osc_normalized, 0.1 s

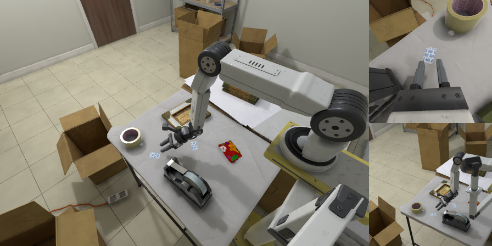R 557 175 53, 46 67 -58, 83 -56 0, 24. Camera 165 425 763, 46 -46 -76, -71 -70 0

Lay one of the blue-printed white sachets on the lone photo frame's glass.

[-0.003, 0.009, 0.000, 0.001, -0.002, 0.005, 0.29]
